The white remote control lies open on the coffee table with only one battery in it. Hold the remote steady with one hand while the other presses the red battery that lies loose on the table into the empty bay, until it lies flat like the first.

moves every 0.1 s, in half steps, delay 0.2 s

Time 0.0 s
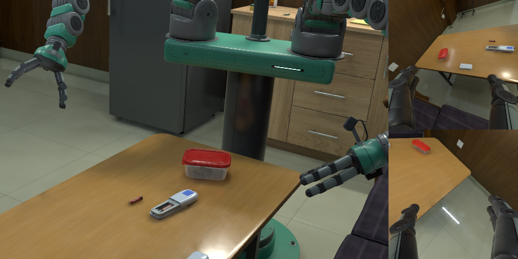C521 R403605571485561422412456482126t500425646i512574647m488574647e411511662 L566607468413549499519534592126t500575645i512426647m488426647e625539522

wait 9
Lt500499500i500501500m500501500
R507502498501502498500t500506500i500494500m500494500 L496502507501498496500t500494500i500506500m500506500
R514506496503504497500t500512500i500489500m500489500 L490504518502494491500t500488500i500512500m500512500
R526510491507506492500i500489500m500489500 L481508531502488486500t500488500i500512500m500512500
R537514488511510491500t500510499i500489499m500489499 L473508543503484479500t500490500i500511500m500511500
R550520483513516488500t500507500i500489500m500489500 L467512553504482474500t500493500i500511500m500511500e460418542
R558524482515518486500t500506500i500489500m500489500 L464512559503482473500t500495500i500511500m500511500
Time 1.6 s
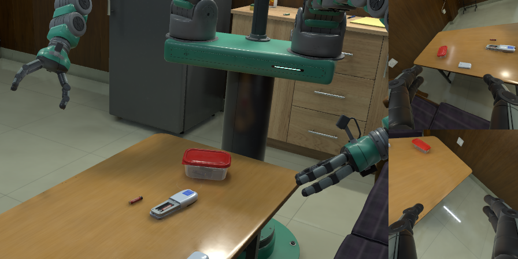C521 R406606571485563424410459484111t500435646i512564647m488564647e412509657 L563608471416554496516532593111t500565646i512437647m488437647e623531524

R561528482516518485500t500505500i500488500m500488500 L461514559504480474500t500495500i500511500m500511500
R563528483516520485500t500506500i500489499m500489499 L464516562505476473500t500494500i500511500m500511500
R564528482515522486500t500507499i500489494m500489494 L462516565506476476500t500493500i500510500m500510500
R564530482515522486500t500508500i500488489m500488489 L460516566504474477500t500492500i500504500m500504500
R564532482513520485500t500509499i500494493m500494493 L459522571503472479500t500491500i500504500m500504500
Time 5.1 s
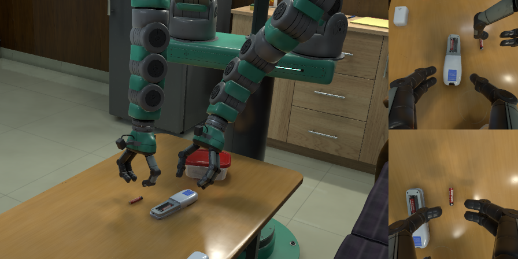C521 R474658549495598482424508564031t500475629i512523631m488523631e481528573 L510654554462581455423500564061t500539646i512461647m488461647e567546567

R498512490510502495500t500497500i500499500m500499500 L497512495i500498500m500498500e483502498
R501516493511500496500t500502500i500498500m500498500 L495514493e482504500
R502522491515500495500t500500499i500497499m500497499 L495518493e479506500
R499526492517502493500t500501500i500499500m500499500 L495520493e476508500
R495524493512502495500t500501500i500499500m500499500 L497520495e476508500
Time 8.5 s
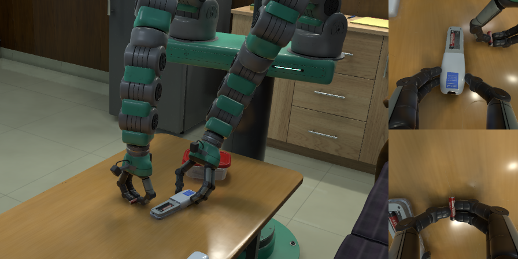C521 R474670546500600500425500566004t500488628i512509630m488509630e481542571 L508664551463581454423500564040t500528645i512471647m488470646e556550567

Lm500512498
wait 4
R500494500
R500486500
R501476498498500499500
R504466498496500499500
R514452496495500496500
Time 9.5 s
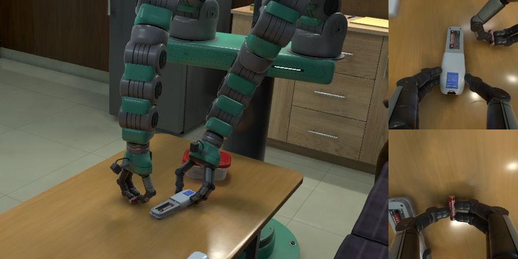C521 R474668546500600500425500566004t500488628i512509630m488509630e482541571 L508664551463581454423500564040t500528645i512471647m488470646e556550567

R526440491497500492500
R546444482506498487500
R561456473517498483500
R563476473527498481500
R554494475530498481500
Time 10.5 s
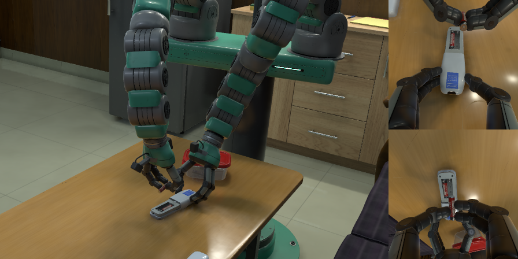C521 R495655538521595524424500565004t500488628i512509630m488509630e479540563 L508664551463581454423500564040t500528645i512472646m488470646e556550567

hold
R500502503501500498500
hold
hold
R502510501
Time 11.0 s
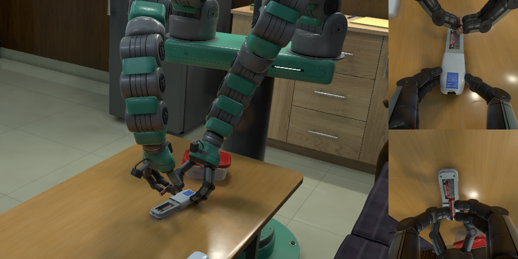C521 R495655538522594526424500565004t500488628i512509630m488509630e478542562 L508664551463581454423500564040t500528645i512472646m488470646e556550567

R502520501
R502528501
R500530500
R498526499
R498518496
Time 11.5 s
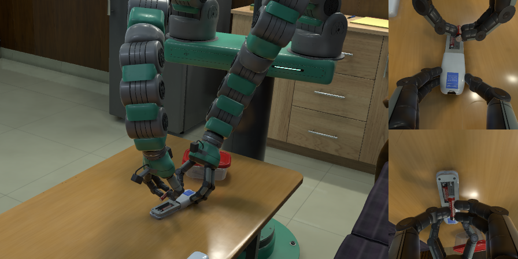C521 R495660538522594527424500565004t500488628i512509630m488509630e477546561 L508664551463581454423500564040t500528645i512472646m488470646e556550567

R498514496
R497512497t500505498i500496498m500496498
R498506499t500502499i500498499m500498499
Rt500499500i500501500m500501500
Rt500499500
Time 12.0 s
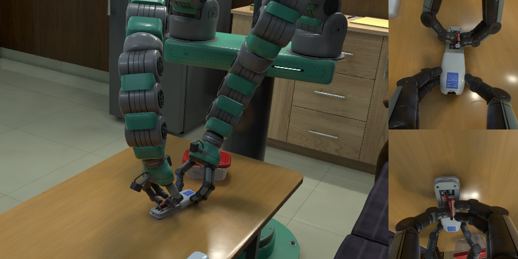C521 R495664538522594526424500565004t500488629i512509630m488509630e476551561 L508664551463581454423500564040t500528645i512472646m488470646e556550567

Rt500498500i500502500m500502500
Rt500498499i500503500m500503500
Rt500497499i500505500m500504500
Ri500504500m500503500
Rt500499500
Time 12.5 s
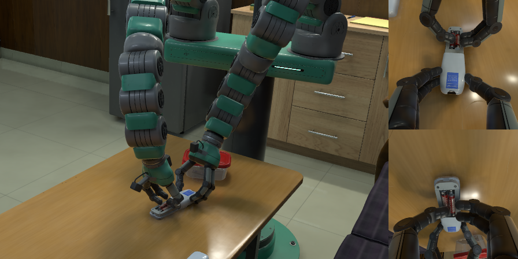C521 R495664538522594526424500565010t500485628i512512629m488512630e477551561 L508664551463581454423500564040t500528645i512472646m488470646e556550567

hold
hold
R502490501503500497500
R505482504505500494500
R515480510509500492500m500501500e489504501
R528482517513500488500t500500501i500501501
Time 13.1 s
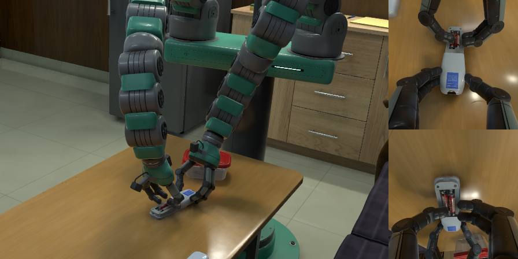C521 R495664538523594527424500565014t500483628i512514629m488514630e476551561 L508664551463581454423500564040t500528645i512472646m488470646e556550567

R537490519515500486500m500502500
R538496517515500489500
R529502509509500492500
R517506502
R504508498i500501500
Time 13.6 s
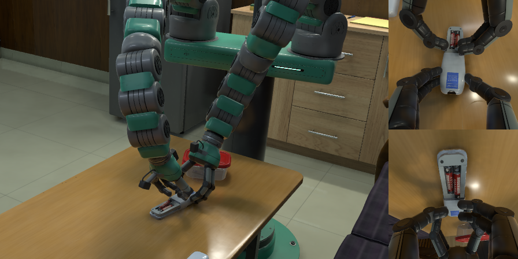C521 R502660542531588537424500565015t500483629i512515630m488516630e475553560 L508664551463581454423500564040t500528645i512472646m488470646e556550567

R497510495
R492510493
R494508495
R495508496
R497508495
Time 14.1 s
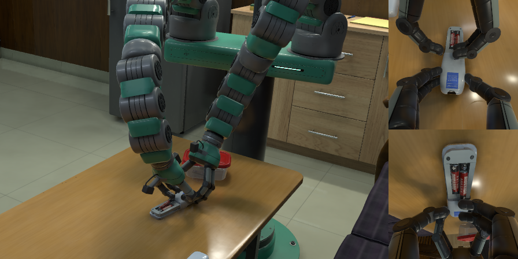C521 R504662541533587538424500565015t500483629i512516630m488516630e475557559 L508664551463581454423500564040t500528645i512472646m488470646e556550567

R497508495m500500501
R497508495
R495508493i500501501
R497506495i500501501
Ri500501502
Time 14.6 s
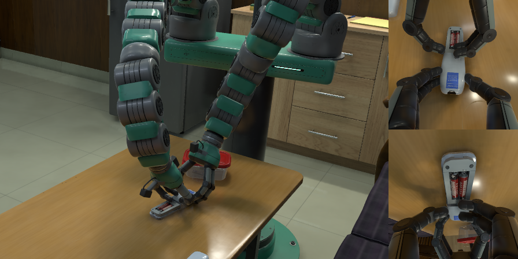C521 R503664540533586538424500565015t500483629i512516629m488516631e474560559 L508664551463581454423500564040t500528645i512472646m488470646e555550567

R502504501
Ri500502503
R502502501i500503504
R502496501
R502488501i500503504
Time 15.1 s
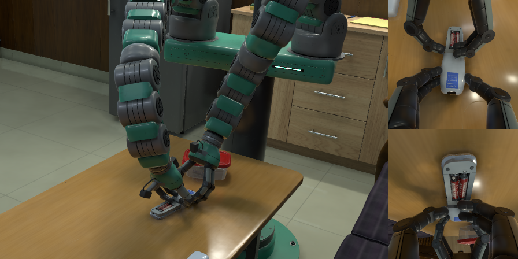C521 R503664540532587538424500565015t500483629i512514629m488516631e475560559 L508664551463581454423501564040t500528645i512472646m488470646e555550567

R499480502i500503503
R496474505i500500499
R489474509i500499498
R485476511
R485482508
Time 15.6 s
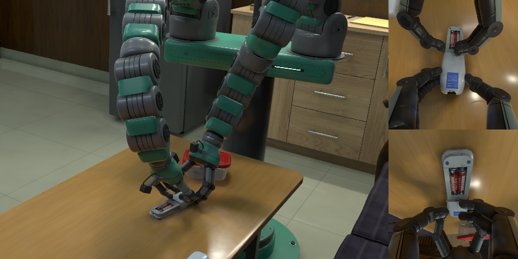C521 R502660540532587538424500565016t500483629i512518633m488516631e475555559 L508664551463581454423500564040t500528645i512472646m488470646e556550567

R489488504
R495496503
hold
hold
hold
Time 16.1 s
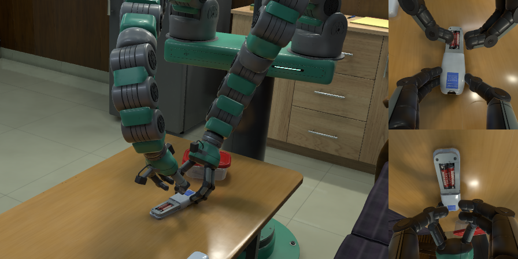C521 R499656542533587538424500565016t500483629i512516631m488516631e473550560 L508664551463581454423500564040t500528645i512472646m488470646e556550567

R500494500t500494500i500505500m500505500 Lt500493499i500505499m500506499
R498486499t500488500i500511500m500511500 Lt500501500i500501500m500501500
R498476499t500483502i500516501m500516501 Li500499500m500499500
R497464500t500484507i500518508m500518508 L502502501t500501500i500498500m500498500
R495450503t500484512i500515511m500515511e498458509 L503494503t500501500i500497500m500497500
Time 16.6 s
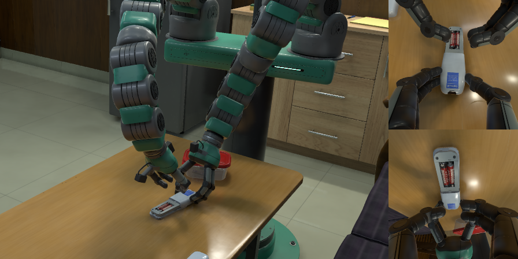C521 R499653542532587538424500565034t500473630i512525631m488525631e473548560 L508664551463581454423500564043t500531646i512471646m488470646e556550567

R490440505t500490510 L505482504t500502500i500497500m500496500
R491442508i500505505m500505505 L508460507t500509500i500492500m500491500
R494446513 L512442511t500511500i500490500m500491500
R494454510 L518424516m500493500
R495462509 L524418524m500497500
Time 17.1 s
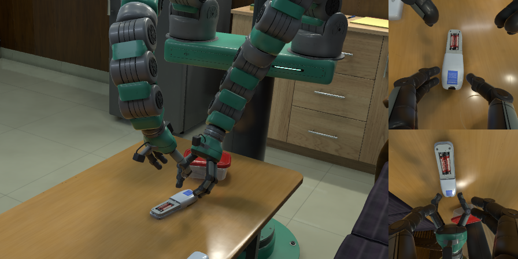C521 R497639544532587537424500565065t500458642i512541642m488541642e474534563 L510656553462581454423500564057t500537646i512464646m488462647e560544566

R496472507 L523426523
R498478506 L518440522e495434512
R499488504 L512462513e446432522
R499494502 L506480508e410440535
L506490502e398450549
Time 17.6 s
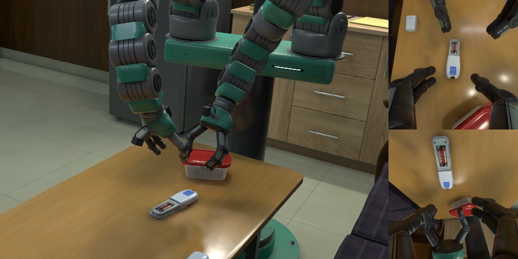C521 R496632546533587538424500565066t500458642i512541642m488541643e475526565 L515639559462581455423500564065t500542646i512459646m488459646e561527568

L504492498e406462556
R500498503 Le421476553
L500498500e432486552
L499498502e445492547
L500498500e468496530
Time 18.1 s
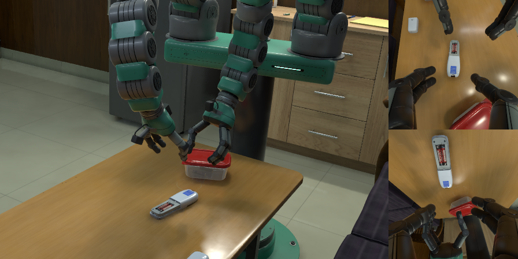C521 R496631546533587538424500565066t500458642i512541642m488541643e475526565 L516637559462581455423499564065t500542646i512459646m488459646e543519578

hold
hold
hold
hold
hold
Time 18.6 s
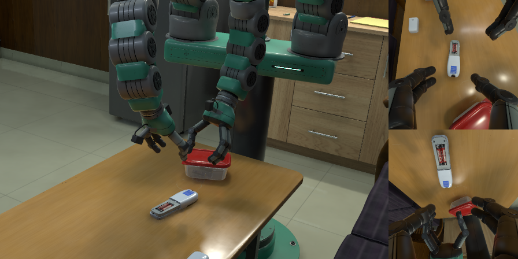C521 R496631546533587538424500565066t500458642i512541642m488541643e475526565 L516637560462581455423500564065t500542646i512459646m488459646e536518584

hold
hold
hold
hold
hold
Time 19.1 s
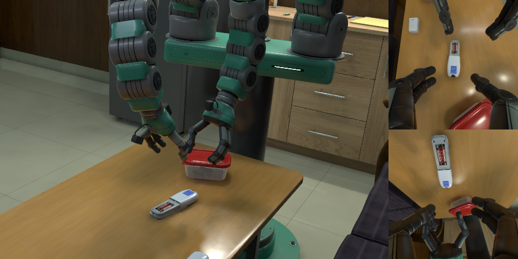C521 R496631546533587538424500565066t500458642i512541642m488541643e475526565 L516637559462581455423500564065t500542646i512459646m488459646e536518584

hold
hold
hold
hold
hold
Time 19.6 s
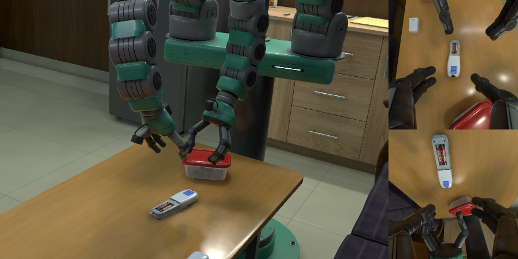C521 R496631546533587538424500565066t500458642i512541642m488541643e475526565 L516637559462581455423500564065t500542646i512459646m488459646e536518584

done
